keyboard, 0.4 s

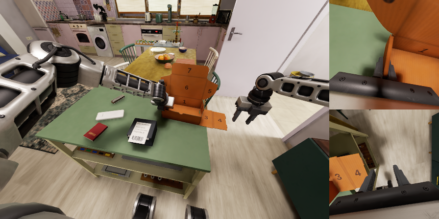R 374 403 358, -1 100 0, 96 1 -28, 50. L 8 417 478, 17 81 55, 96 -1 -28, 8. Base. Camera 435, 0 68 73, 100 0 0

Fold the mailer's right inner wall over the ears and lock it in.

R> a4 f21 w10 j1
